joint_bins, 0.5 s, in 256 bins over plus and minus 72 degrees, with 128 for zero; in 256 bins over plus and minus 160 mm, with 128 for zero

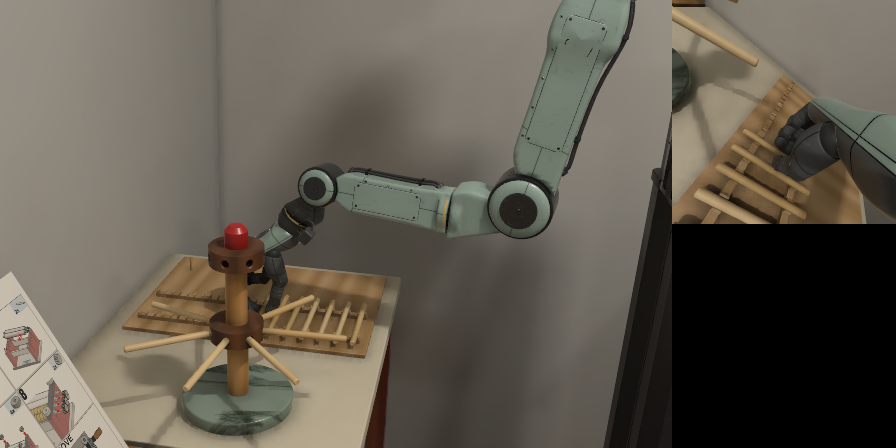R joints 11 4 88 7 -61 -13, 587 -59 32, -8 0 -100, 100 1 -8, 14, tips 20 40 148, 30 73 150, 8 73 149, -13 49 80. Torso joints 783. Camera 246 1213 712, 15 -92 -36, -98 -17 3

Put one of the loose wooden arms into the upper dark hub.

128 128 127 128 128 128 24 128 130 128 128 124 128 128 125 129 128 128 128 128
